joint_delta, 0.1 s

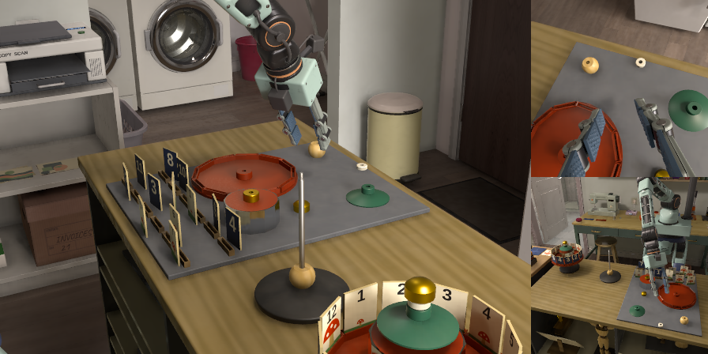R joints 29 55 34 87 -11 21 -39, 705 29 110, 42 32 -85, 59 -81 -1, 48. Torso joints 399. Base. Camera 119 -1088 582, 37 84 -40, 91 -42 -3

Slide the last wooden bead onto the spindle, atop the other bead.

R425538472435497502528500 B500500500
